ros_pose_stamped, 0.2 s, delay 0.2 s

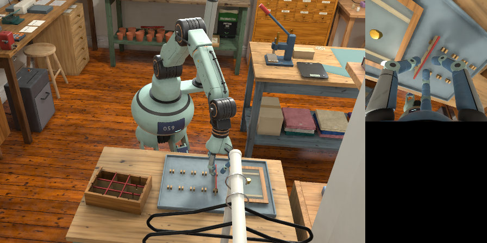R 573 6 76, 14 -6 -99, -39 -92 0, 26, tips 0 -22 146, 18 10 146, -18 10 146. Base. Camera 1487 -476 988, -77 29 -56, 33 94 3
pose: {position: {x: 0.5727, y: 0.0059, z: 0.0756}, orientation: {x: 0.977, y: -0.198, z: 0.074, w: 0.016}}
gripper: {position: 0.0261}
thumb: {thumb_x: 0.0000, thumb_y: -0.0215, thumb_z: 0.1464}
index: {index_x: 0.0184, index_y: 0.0104, index_z: 0.1463}
middle: {middle_x: -0.0178, middle_y: 0.0101, middle_z: 0.1464}
base: {forward: 0.0000, left: 0.0000, turn_left: 0.000}

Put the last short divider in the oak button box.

pose: {position: {x: 0.5758, y: 0.0025, z: 0.0546}, orientation: {x: 0.977, y: -0.198, z: 0.074, w: 0.016}}
gripper: {position: 0.0159}
thumb: {thumb_x: 0.0000, thumb_y: -0.0165, thumb_z: 0.1464}
index: {index_x: 0.0135, index_y: 0.0081, index_z: 0.1464}
middle: {middle_x: -0.0129, middle_y: 0.0078, middle_z: 0.1465}
base: {forward: 0.0000, left: 0.0001, turn_left: 0.000}
